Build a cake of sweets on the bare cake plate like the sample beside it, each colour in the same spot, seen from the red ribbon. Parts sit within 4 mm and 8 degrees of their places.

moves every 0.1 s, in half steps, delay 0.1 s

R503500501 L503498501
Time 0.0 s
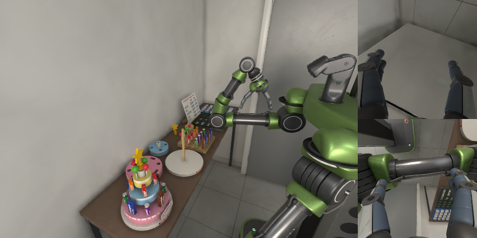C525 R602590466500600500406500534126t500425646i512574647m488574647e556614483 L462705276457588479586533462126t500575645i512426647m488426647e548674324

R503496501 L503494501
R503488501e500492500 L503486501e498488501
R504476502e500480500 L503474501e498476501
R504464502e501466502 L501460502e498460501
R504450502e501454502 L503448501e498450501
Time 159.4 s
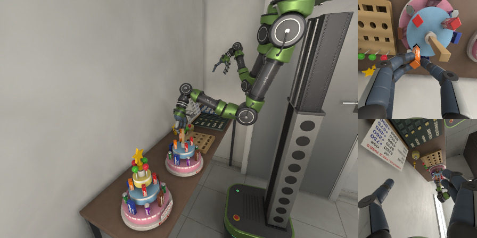C525 R583566616453579460565500424100t500441646i512558647m488558647e635587571 L496624467495600505450502413009t500513645i512486646m488488646e584591444

L502518499
L502522499
L501528497
L501532497
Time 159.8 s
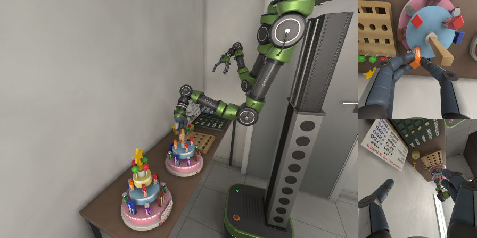C525 R583566616453579460565500424100t500441646i512558647m488558647e635587571 L496627467495600505448502414009t500513645i512486646m488488646e584591443

L501536497
L501534497
L501524497
hold
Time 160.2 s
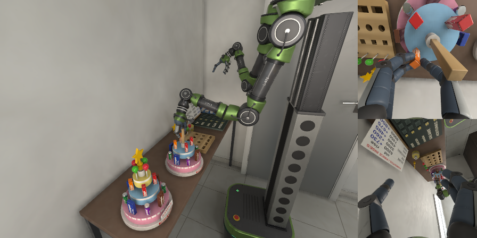C525 R583566616453579460565500424100t500441646i512558647m488558647e635587571 L496633467496600505448502414009t500513645i512486646m488488646e585591443

hold
hold
hold
L502498499t500496499i500504499m500504499
L502496499t500501500i500501500m500501500
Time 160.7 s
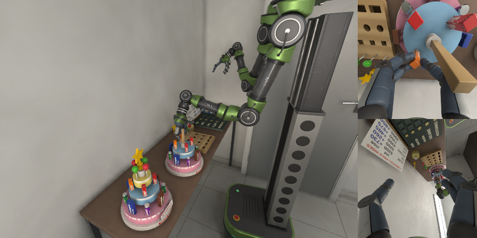C525 R583566616453579460565500424100t500441646i512558647m488558647e635587571 L496634467495600505448502414009t500513645i512486646m488488646e585591443

Lt500501500i500498500m500498500
L501492497t500502500i500497500m500497500
L501478497t500503500i500496500m500496500
L502462499t500509500i500492500m500491500
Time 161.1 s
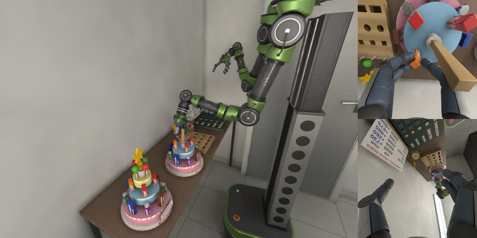C525 R583566616453579460565500424100t500441646i512558647m488558647e635587571 L496633467495600505448502414014t500515646i512484647m488485647e585591443

L500454504t500513500i500488500m500487500
L502456515501504502500i500490500
L499470542504510502500i500494500
L501490572507518503500
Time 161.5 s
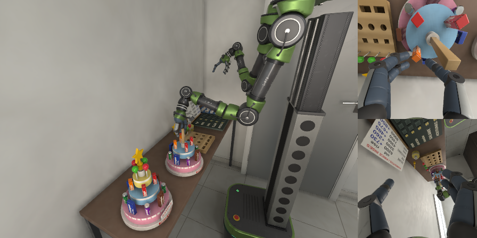C525 R583566616453579460565500424100t500441646i512558647m488558647e635587571 L496627469495600506448502415037t500528646i512473647m488474647e584591444

L498508603508526505500
L496522623510532508500
L497528637512534509500
L500532642512536509500
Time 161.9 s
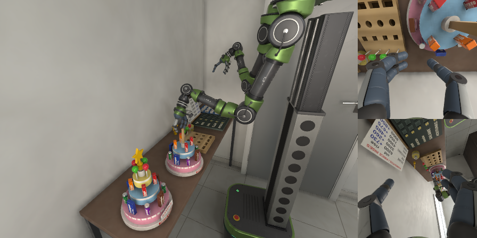C525 R583566616453579460565500424100t500441646i512558647m488558647e635587571 L495628484493599510436503423040t500529646i512472647m488472647e582590448

L505534641512536509500
L510534643512536509500
L518534640512536509500
L525534641512538509500
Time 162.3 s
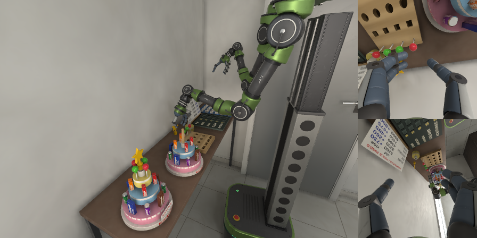C525 R583566616453579460565500424100t500441646i512558647m488558647e635587571 L496633507491598517423504437040t500529646i512472647m488472647e580588455

L533534638514538508500
L539534637514538508500
L547534635514536508500
L553532632512536509500
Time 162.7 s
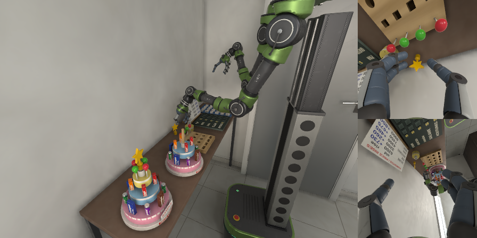C525 R583566616453579460565500424100t500441646i512558647m488558647e635587571 L500639529491596525411504454040t500529646i512472647m488472647e580586461

L557532631512536509500
L559532628512536509500
L555536616512532509500
L548540600511528507500
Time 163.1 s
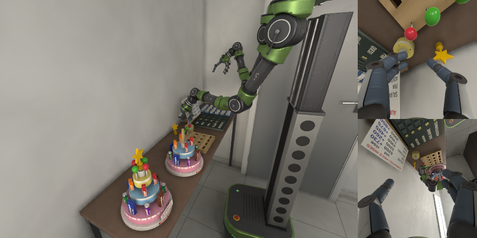C525 R583566616453579460565500424100t500441646i512558647m488558647e635587571 L509644550492594532404502472040t500529646i512472647m488472647e581583468

L534542568508520505500
L521540539
L512528516
hold
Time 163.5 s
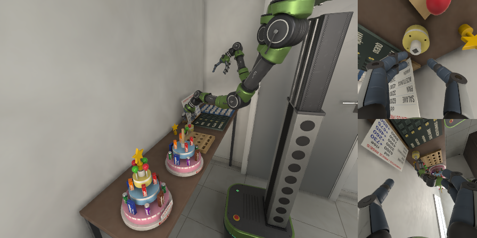C525 R583566616453579460565500424100t500441646i512558647m488558647e635587571 L514651562494593536402500482040t500529646i512472647m488472647e580581473

L502504499
hold
hold
hold
